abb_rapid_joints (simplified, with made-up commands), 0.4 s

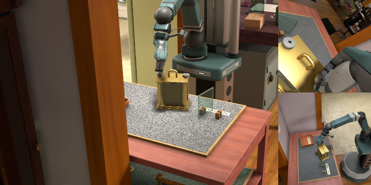R joints -18 20 82 46 -15, 631 190 162, -2 -17 -99, 86 49 -10, 9, tips 16 29 124, 16 62 125, 7 44 67. Torso joints 479. Base. Camera 2008 1217 897, -69 -58 -43, -62 78 -5
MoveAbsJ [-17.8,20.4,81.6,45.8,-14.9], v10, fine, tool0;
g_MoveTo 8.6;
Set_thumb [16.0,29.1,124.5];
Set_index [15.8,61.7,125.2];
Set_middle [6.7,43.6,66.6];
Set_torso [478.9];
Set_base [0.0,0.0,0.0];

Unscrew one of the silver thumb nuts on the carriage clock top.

MoveAbsJ [-19.9,15.6,90.9,33.6,-45.3], v150, fine, tool0;
g_MoveTo 0.0;
Set_thumb [17.1,49.2,118.4];
Set_index [18.3,44.6,119.3];
Set_middle [6.8,44.6,62.9];
Set_base [0.1,0.0,0.0];
